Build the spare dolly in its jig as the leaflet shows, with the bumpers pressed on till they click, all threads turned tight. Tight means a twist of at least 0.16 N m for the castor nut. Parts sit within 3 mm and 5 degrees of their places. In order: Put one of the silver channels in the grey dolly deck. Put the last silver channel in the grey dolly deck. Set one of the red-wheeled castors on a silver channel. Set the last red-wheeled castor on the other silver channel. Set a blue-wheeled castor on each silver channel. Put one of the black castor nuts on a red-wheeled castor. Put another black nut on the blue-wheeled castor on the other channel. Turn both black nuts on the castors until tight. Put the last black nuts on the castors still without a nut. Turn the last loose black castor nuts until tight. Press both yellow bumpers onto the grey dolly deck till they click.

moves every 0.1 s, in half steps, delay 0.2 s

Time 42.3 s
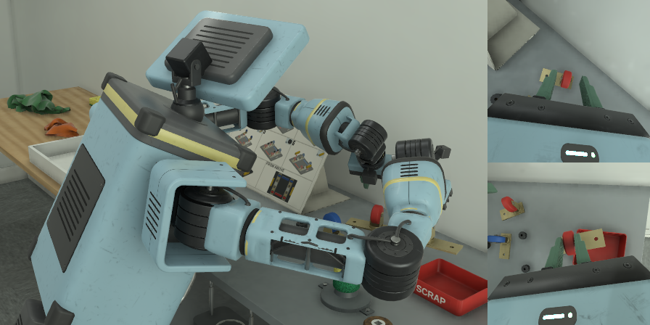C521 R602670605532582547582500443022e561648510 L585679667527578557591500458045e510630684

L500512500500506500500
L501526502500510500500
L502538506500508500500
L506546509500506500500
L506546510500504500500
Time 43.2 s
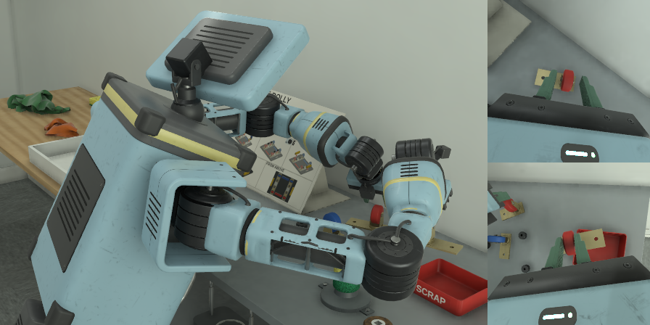C521 R602670605532582547582500443022e561648510 L587692669530578555588500452045e510638687

hold
L500502500
L500500500500500500460
L500500500500500500460
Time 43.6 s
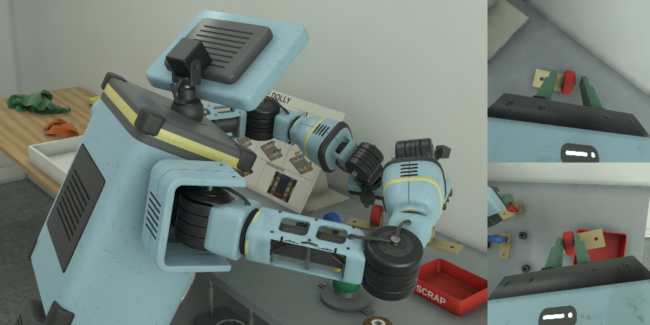C521 R602670605532582547582500443022e561648510 L587695670530578555588500452045e510638687

L500500500500500500460
hold
hold
hold
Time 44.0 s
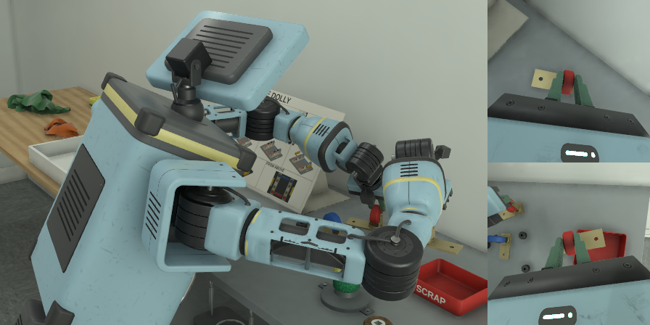C521 R602670605532582547582500443022e561648510 L587695670530578555588500452021e510638687

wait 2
L500486500
L497468499500502500500
L493438498500506500500
L482414498500512500500
L457404500500522500500
